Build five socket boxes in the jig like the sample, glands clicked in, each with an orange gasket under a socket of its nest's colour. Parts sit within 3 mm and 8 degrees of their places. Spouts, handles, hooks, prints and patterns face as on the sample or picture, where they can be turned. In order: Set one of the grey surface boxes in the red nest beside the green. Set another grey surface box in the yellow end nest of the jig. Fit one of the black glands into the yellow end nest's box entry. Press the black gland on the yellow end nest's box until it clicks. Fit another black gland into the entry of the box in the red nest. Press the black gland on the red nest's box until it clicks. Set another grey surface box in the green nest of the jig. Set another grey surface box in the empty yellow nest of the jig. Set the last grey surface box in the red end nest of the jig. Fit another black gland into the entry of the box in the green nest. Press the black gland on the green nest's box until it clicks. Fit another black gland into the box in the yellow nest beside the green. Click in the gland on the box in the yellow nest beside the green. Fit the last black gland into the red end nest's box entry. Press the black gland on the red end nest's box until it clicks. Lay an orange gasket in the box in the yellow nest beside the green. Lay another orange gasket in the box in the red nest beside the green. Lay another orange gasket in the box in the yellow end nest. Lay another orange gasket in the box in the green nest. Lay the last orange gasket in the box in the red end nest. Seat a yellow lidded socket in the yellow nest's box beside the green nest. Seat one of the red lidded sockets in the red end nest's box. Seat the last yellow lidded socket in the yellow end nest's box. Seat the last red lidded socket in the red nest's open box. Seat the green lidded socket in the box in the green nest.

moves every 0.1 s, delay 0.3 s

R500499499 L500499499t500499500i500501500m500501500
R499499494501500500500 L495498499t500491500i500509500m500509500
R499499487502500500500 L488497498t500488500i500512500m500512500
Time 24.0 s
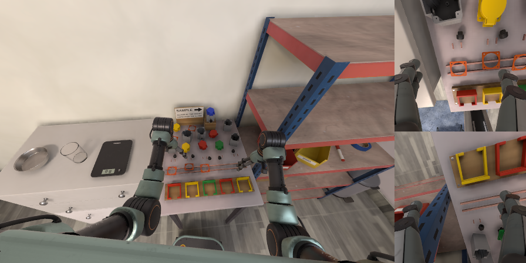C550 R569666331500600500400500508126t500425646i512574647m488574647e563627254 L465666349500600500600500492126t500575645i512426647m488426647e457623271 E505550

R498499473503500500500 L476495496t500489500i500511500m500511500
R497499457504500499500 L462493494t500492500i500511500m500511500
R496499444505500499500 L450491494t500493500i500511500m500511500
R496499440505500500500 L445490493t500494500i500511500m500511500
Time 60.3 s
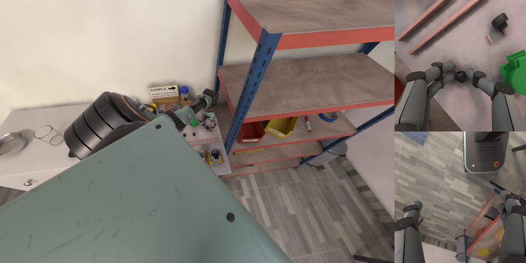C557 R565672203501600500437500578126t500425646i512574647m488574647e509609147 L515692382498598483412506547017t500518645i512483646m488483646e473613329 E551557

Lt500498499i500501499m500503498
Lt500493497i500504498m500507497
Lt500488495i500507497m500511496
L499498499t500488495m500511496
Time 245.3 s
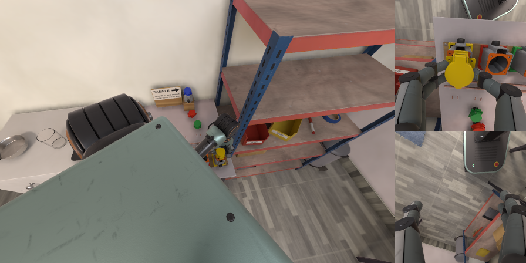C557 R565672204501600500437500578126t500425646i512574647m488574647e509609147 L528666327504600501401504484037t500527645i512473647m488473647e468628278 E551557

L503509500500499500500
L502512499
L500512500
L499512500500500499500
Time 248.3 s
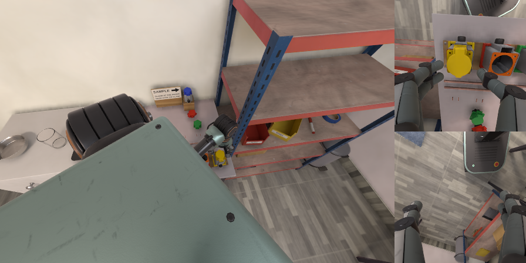C557 R565673204500600500437500578126t500425646i512574647m488574647e509609148 L527669332504600501401504486056t500537645i512464646m488464646e464628284 E551557

L474504553500509501500
L475505552500509501500
L476505552500509500500
L475505551501509500500
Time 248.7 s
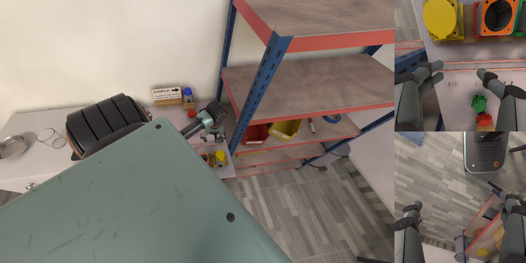C557 R565672203501600500437500578126t500425646i512574647m488574647e509609147 L517671352503600500400503498056t500537645i512464646m488464646e451623307 E551557

L475506552501509501500
L475507551500509501500
L475507552501509501500
L476507550501509501500
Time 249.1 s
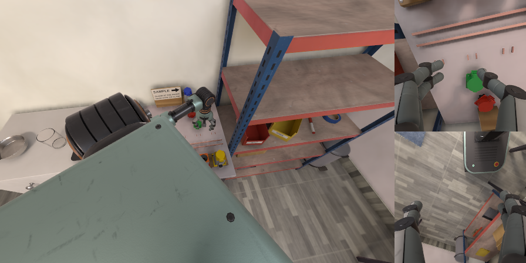C557 R565672203501600500437500578126t500425646i512574647m488574647e509609147 L506674375502600500401502512056t500537645i512464646m488464646e446614323 E551557

L477507549501509501500
L480507541501508500500
L485506530501506500500
L490505520501504501500
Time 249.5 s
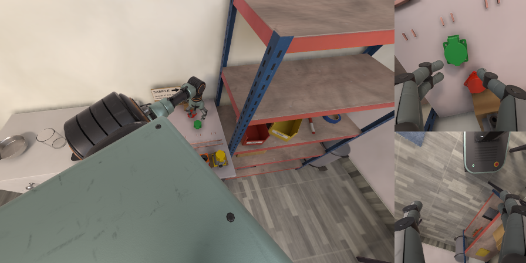C557 R565672203501600500437500578126t500425646i512574647m488574647e509609147 L495677398501600499403501525056t500537645i512464646m488464646e450607334 E551557

L494504511
L497502505
L498501502500501500500
L499500500
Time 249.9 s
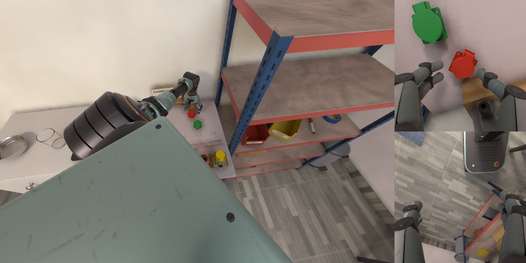C557 R565672203501600500437500578126t500425646i512574647m488574647e509609147 L490680408500600499405500532056t500537645i512464646m488464646e457604339 E551557

L500500499
hold
hold
hold
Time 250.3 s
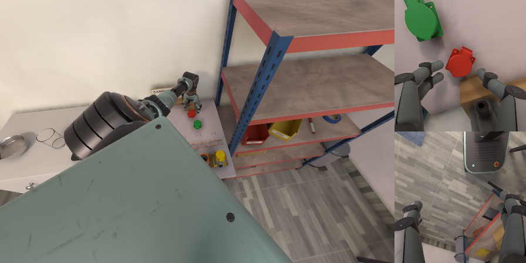C557 R565672203501600500437500578126t500425646i512574647m488574647e509609147 L490681409500600499405501533056t500537645i512464646m488464646e458603339 E551557

hold
hold
L500498498
hold
L499498498
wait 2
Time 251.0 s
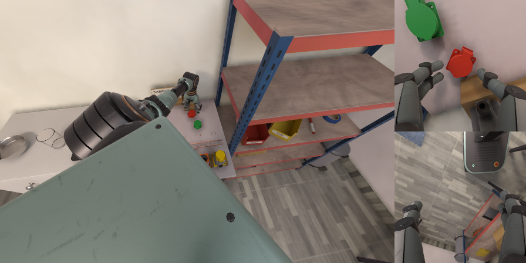C557 R565672203501600500437500578126t500425646i512574647m488574647e509609147 L490681409500600499405500532056t500537645i512464646m488464646e458603339 E551557

L500505499t500499500m500501500
L499511499501500500500t500496500i500503500m500503500
L500513499t500499500i500500501m500501500
L500512499i500501500
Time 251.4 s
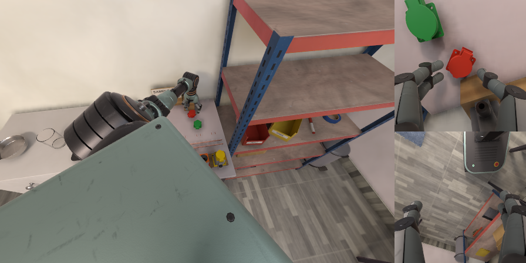C557 R565672203501600500437500578126t500425646i512574647m488574647e509609147 L490682409500600499405500532056t500537645i512464646m488464646e458603339 E551557

L500507498
L500503498
hold
hold
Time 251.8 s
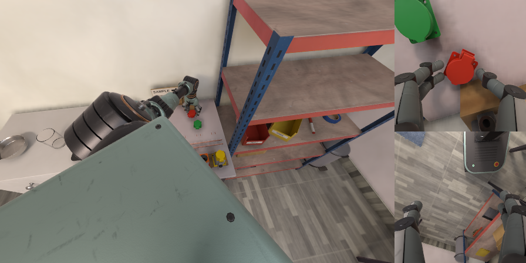C557 R565672203501600500437500578126t500425646i512574647m488574647e509609147 L490687409500600500405500532053t500536645i512466647m488465647e461604339 E551557

hold
L499499499t500492500i500508500m500508500
Lt500488500i500511500m500512500
Lt500498500i500501500m500501500
Lt500496499i500502499m500503499
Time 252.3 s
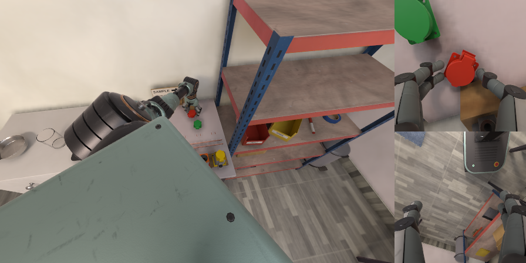C557 R565672203501600500437500578126t500425646i512574647m488574647e509609147 L490688409500600500405500532051t500535645i512467647m488466647e461604339 E551557

Lt500493498i500503499m500507498
L500499499t500490497i500506498m500509498
L500495499i500505499
L500488498t500490498i500507499m500511498
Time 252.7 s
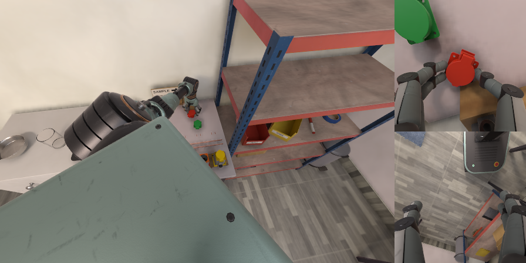C557 R565672203501600500437500578126t500425646i512574647m488574647e509609147 L490688409500600500405500532042t500530645i512472646m488469647e461604339 E551557

L500482494500498500500t500491498i500508499
L502478488500496500500t500491498i500510498m500506499
L504478476500493500500
L506479463500490500500
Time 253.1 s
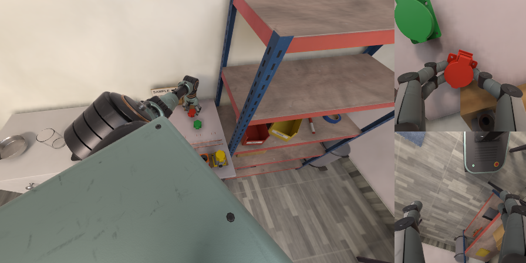C557 R565672203501600500437500578126t500425646i512574647m488574647e509609147 L490684408500600500405500531036t500527644i512473646m488474646e458604338 E551557

L508482453500487499500
L511483446500485499500
L511486443499484499500
L511488442499484499500
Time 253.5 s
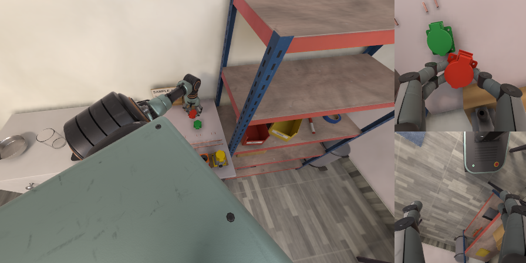C557 R565672203501600500437500578126t500425646i512574647m488574647e509609147 L493675394500600501401500517036t500526644i512473646m488474646e443606332 E551557

L512489441499483499500
L512490442499483499500
L512490441500483499500
L512491441500483499500
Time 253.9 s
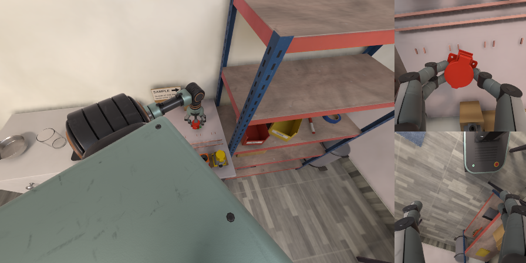C557 R565672203501600500437500578126t500425646i512574647m488574647e509609147 L498670369501600501400501493036t500526645i512473646m488474646e432608323 E551557

L512492441500483499500
L512493443500483499500
L510495451500486499500
L508497461499489499500
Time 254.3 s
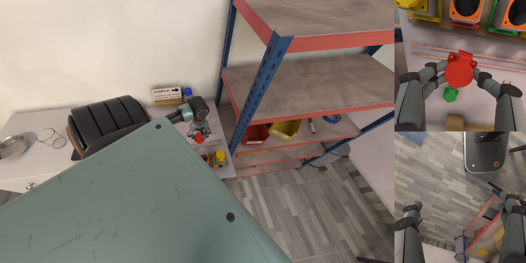C557 R565672203501600500437500578126t500425646i512574647m488574647e509609147 L503666343502600502405503468036t500526645i512473646m488474646e431616307 E551557

L505499472499492500500
L503501482500495500500
L502502490500497500500
L501502496
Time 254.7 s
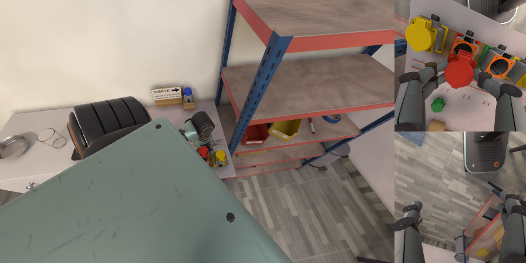C557 R565672204501600500437500578126t500425646i512574647m488574647e509609148 L506665326503600502413504451036t500526644i512473646m488474646e438623286 E551557

hold
hold
L500500500
hold
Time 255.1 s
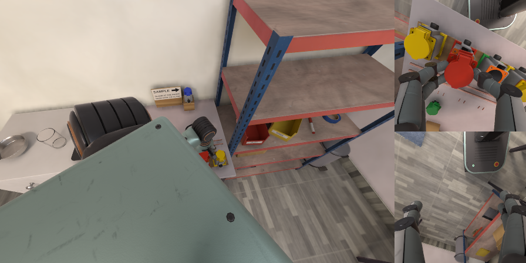C557 R565672204501600500437500578126t500425646i512574647m488574647e509609147 L507666323503600502414504449036t500526645i512473646m488474646e440624280 E551557

Lt500491498i500511497
hold
hold
L500500500
L500500501
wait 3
